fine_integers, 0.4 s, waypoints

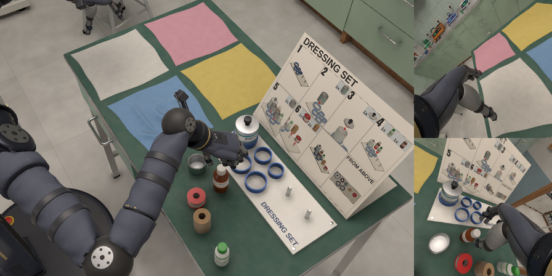R 496 -441 954, 0 0 -100, 89 -46 0, 46, tips 15 16 124, 24 77 125, 6 77 126, -10 40 66, -21 39 60. L 512 173 978, 0 0 -100, -100 0 0, 96, tips 15 12 123, 21 -106 124, 4 -106 125, -13 -107 122, -28 -104 102. Base. Camera 99 -890 1895, 35 46 -82, 79 -61 0
49635,-44062,95438,26821,16338,70,4603,1500,1606,12410,2425,7712,12530,589,7708,12565,-988,4031,6576,-2143,3879,5986,51190,17296,97758,22211,-22206,-2,9600,1501,1198,12309,2112,-10565,12424,397,-10618,12530,-1257,-10691,12154,-2816,-10438,10222,0,0,0

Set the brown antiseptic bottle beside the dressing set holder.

49279,-44257,91819,26875,16237,71,4625,1510,1552,12408,2424,7729,12532,586,7702,12568,-997,4045,6527,-2121,3875,5993,51230,17296,97733,22221,-22207,10,9600,1501,1195,12310,2112,-10564,12424,397,-10617,12530,-1257,-10692,12153,-2816,-10438,10222,9,-2,-1
